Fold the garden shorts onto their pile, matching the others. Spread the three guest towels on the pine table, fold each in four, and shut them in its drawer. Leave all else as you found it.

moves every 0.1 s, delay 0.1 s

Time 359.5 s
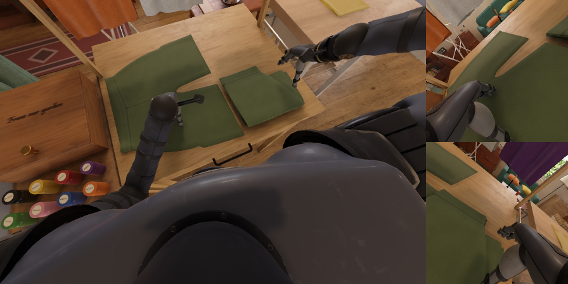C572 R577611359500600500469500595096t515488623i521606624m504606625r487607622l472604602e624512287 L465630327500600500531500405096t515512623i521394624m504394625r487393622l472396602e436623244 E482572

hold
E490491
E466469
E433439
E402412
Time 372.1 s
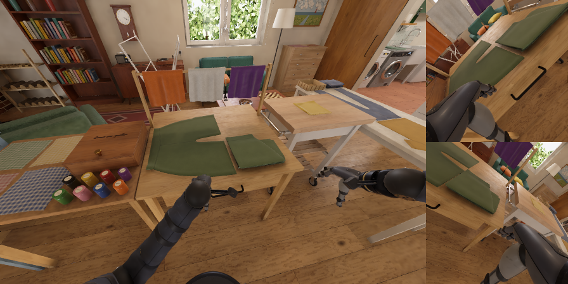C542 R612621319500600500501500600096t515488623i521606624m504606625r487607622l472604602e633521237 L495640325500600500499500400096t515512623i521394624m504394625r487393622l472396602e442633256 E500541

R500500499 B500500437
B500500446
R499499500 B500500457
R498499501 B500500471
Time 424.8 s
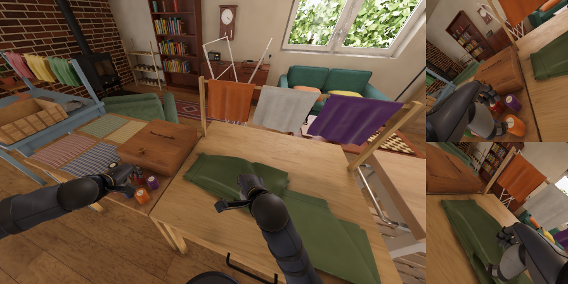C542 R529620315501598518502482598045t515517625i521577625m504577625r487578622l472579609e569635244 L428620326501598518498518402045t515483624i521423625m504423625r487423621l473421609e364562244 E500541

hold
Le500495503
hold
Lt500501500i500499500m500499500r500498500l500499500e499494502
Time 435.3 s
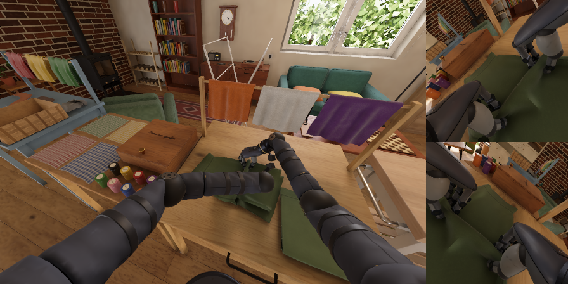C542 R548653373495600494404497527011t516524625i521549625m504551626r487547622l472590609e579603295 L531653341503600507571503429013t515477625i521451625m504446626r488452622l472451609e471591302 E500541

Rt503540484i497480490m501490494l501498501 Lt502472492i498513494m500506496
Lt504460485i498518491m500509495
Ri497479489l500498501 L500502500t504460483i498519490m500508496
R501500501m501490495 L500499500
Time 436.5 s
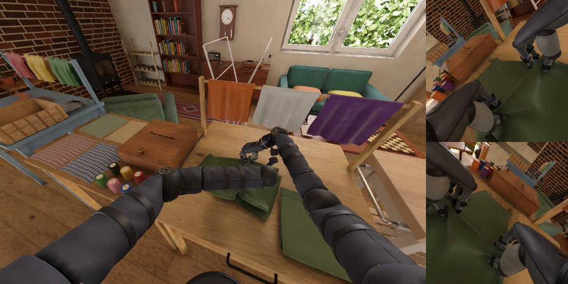C542 R548643372496600494404497527004t516530624i521549625m506548625r487548622l472588610e582602294 L531643341503600507571503429003t516468624i522450626m504451625r488452622l472451609e469586305 E500541

R500484500 L499484500
R500487500 L500487500
R500491500 L500491499
R500495500 L500495499
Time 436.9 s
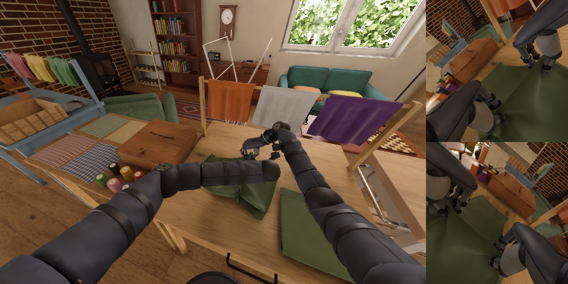C542 R548637372496600494404497527004t516530624i521549625m506548625r487548622l472588610e582600295 L531637341503600507571503429003t516468624i522450626m504451625r488452622l472451609e469584306 E500541

hold
hold
hold
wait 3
R500494500 L500494499e500495502
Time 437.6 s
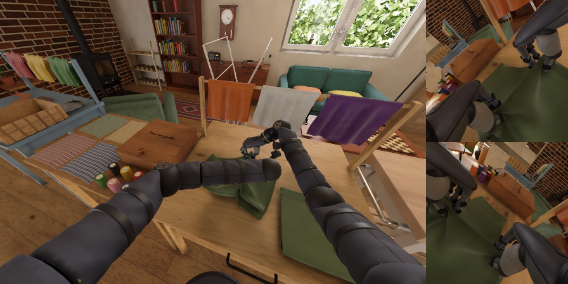C542 R548636372495600494404497527004t516530624i521549625m506548625r487548622l472588610e582600295 L531636341503600507571503429003t516468624i522450626m504451625r488452622l472451609e469584306 E500541

R500488500500501500500 L500488499e500490504
R501481500 L501481500501501500500e500484506
R501476500500501501500 L501477500501502501500e500480507
R501474501 L501474500e500478507
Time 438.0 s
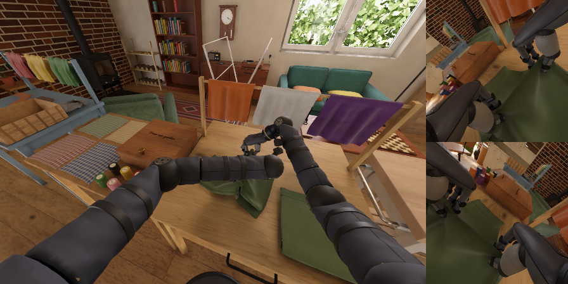C542 R548629372495600494404497529004t516530624i521549625m506548625r487548622l472588610e583598296 L531629341503600508570504428003t516468624i522450626m504451625r488452622l472451609e469578308 E500541

R501475500501502501500 L501475500500501501500e501478506
R502475500 L501475501500501501500e501477505
R503475501500502501500 L502475501501502501500e500479504
R503475501500503502500 L502475501501503501500e500477504
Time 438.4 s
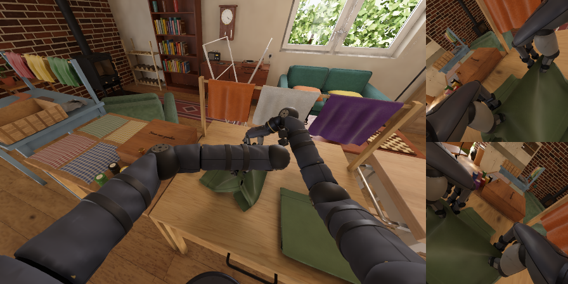C542 R549618373493600495405495531004t516530624i521549625m506548625r487548622l472588610e585596297 L532618341501600509568505427003t516468624i522449626m504451625r488452622l472451609e469568310 E500541

R504476501501504503500 L502476502502504501500e500474504
R506476502501505502500 L502476503502504501500e500476503
R507476502501505502500 L503476504502505502500e501483501
R508476502501505502500 L504476505502505502500e501486500
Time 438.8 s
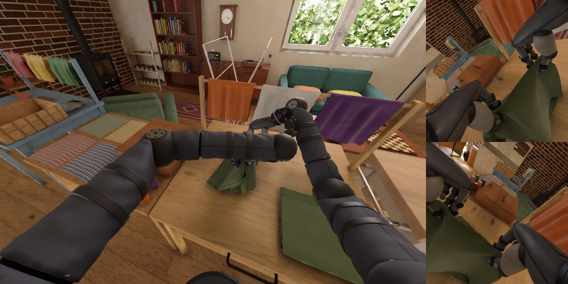C542 R551606374489599497408491538004t516530624i521549625m506548625r487548622l472588610e587593298 L533606343500599511563509423003t516468624i522449626m504451625r488452622l472451609e469558311 E500541

R509476503501505502500 L504476506502504501500e502484500
R510477503501505503500e503494502 L504477507502504501500e502479500
R511477503501504503500m499489494e506491502 L504478507502504502500e502476499
R510482502500503501500 L503482506501504501500e502482499
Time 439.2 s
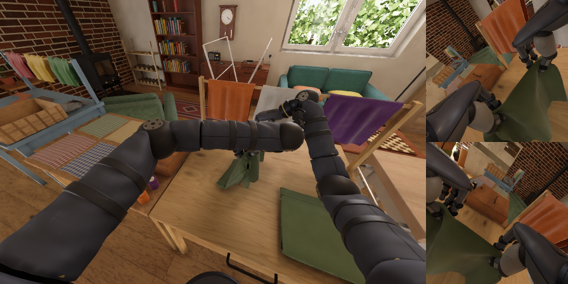C542 R555597375485599500411487544004t515530624i521549625m505548625r487548622l472588610e589589299 L535597346498599515558513420003t517468624i522449626m504451625r488452622l472451609e471550311 E500541

R507487502500503501500 L502486504501503501500e500488499
R503493501t504537483 L500493502
hold
L500499500
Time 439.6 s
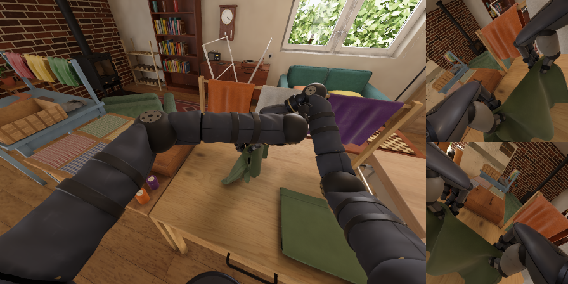C542 R557593376484599500412486546003t515530624i521549625m502548625r487548622l472588610e590588299 L536593347498599515556514418003t517468624i522449626m504451625r488452622l472451609e471547311 E500541

hold
hold
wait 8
L500499499
R504497498501502501500 L501497499501503500500
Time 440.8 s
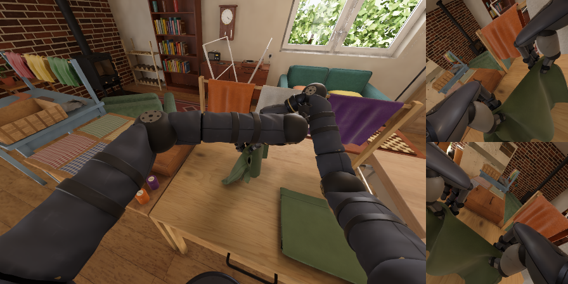C542 R557593376484599500412486546003t515530624i521549625m502548625r487548622l472588610e590588299 L536593347498599515556514418003t517468624i522449626m504451625r488452622l472451609e471547311 E500541

R508493495502505502500 L503494499503505501500
R514490493503508504500 L504490500504508502500
R517488492503509505500 L507488500505510503500
R519489491503510505500 L507488501506510503500
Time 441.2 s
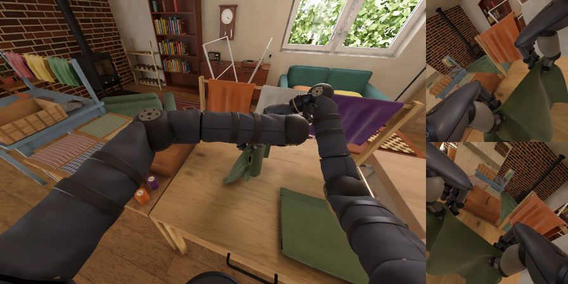C542 R562590374480598505418481553003t515530624i521549625m502548625r487548622l472588610e595591295 L537590348497598520548519414003t517468624i522449626m504451625r488452622l472451609e470544311 E500541

R518490491504510505500 L507490501506511502500
R518492491504510505500 L507492502505511502500
R517494492503510505500 L508494503505511503500
R518495492504510505500 L508495503506511502500
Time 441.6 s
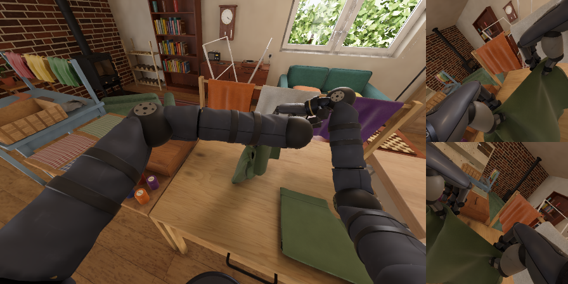C542 R569586370475596514428471564003t514530624i521549625m502548625r487548622l472588610e600596288 L541586349497596529532528410003t517468624i522449626m504451625r488452622l472451609e469541311 E500541

R518496492504511504500 L509497503506511501500
R517497492504511503500 L509497504505511501500e494509503
R516498492504511503500 L509497504505511501500e494516504
R516499493504511503500 L509499505505511500500e495513503
